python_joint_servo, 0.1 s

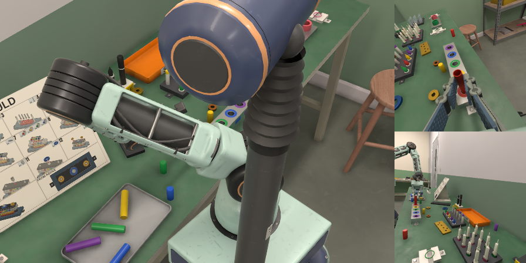R joints -50 54 -46 137 -50 23 153, 343 -191 92, 1 -81 -58, -100 -1 0, 17. Torso joints 373. Base. Camera -313 525 1051, 48 -52 -70, -73 -68 1
arm.servo_j([-0.873, 0.942, -0.796, 2.385, -0.874, 0.397, 2.675])
arm.gripper.move(0.017)
torso.move(0.373)
base.move(0.000, 0.000, 0.000)

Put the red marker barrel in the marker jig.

arm.servo_j([-0.914, 1.035, -0.789, 2.362, -0.808, 0.389, 2.689])
arm.gripper.move(0.008)
